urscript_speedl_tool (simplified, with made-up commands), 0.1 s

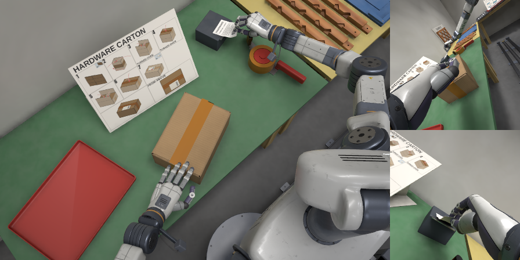R 164 1106 874, -60 71 38, -60 -71 38, 0, tips 15 43 122, 23 53 124, 6 55 123, -10 40 59, -21 40 54. L -58 1085 225, 16 93 33, -40 36 -84, 34, tips 55 -92 66, 26 -137 105, 5 -145 109, -17 -133 108, -41 -114 95. Base. Camera 2030, 0 93 38, 100 0 0

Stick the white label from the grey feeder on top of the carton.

right: speedl(in_tool([0.003, 0.043, -0.133, 0.00, 0.00, 0.00]), a=5)
right: rq_move(255)
right: set_thumb([0.003, 0.014, -0.002])
right: set_index([0.000, 0.000, 0.000])
right: set_middle([0.000, 0.000, 0.000])
right: set_ring([0.001, 0.008, -0.013])
right: set_little([-0.004, 0.009, -0.019])
left: speedl(in_tool([0.000, 0.000, 0.000, 0.00, 0.00, 0.00]), a=5)
left: rq_move(165)
left: set_thumb([0.000, 0.000, 0.000])
left: set_index([0.000, 0.000, 0.000])
left: set_middle([0.000, 0.000, 0.000])
left: set_ring([0.000, 0.000, 0.000])
left: set_little([0.000, 0.000, 0.000])
set_base([0.000, 0.000, 0.00])
